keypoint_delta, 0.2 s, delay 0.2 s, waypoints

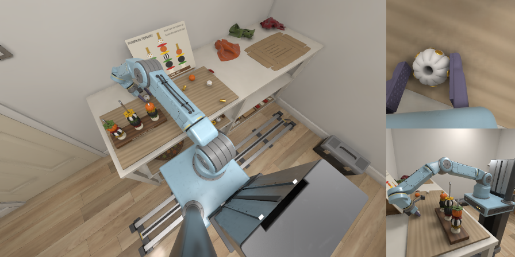R -322 673 564, 50 84 -23, -41 0 -91, 54. Camera 702, 0 89 46, 100 0 0

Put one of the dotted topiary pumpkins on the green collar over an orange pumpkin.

R500500499493499485507499517
